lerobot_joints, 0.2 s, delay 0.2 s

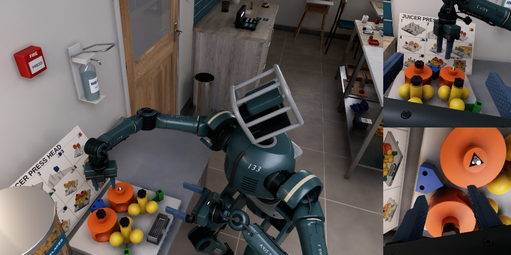R joints 96 40 -83 70 -89 103 146, 557 -286 177, -2 -2 -100, -90 43 1, 53. L joints 76 54 -70 138 36 -27 -130, 400 -3 301, 48 -87 -7, -88 -48 -7, 110. Torso joints 319. Base. Camera 741 500 1078, -47 -63 -62, -82 57 4
{"right_j1.pos": 96.3, "right_j2.pos": 40.3, "right_j3.pos": -83.2, "right_j4.pos": 70.4, "right_j5.pos": -89.4, "right_j6.pos": 103.3, "right_j7.pos": 146.0, "right_grip.pos": 48, "left_j1.pos": 76.3, "left_j2.pos": 53.7, "left_j3.pos": -69.9, "left_j4.pos": 138.1, "left_j5.pos": 35.9, "left_j6.pos": -27.2, "left_j7.pos": -130.4, "left_grip.pos": 100, "t1.pos": 318.7, "forward.pos": 0.0, "left.pos": 0.0, "turn_left.pos": 0.0}

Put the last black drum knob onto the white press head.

{"right_j1.pos": 95.0, "right_j2.pos": 57.5, "right_j3.pos": -81.9, "right_j4.pos": 83.9, "right_j5.pos": -88.9, "right_j6.pos": 104.2, "right_j7.pos": 118.1, "right_grip.pos": 48, "left_j1.pos": 76.3, "left_j2.pos": 53.6, "left_j3.pos": -69.9, "left_j4.pos": 138.1, "left_j5.pos": 35.8, "left_j6.pos": -27.3, "left_j7.pos": -130.4, "left_grip.pos": 100, "t1.pos": 318.7, "forward.pos": 0.0, "left.pos": 0.3, "turn_left.pos": 0.0}
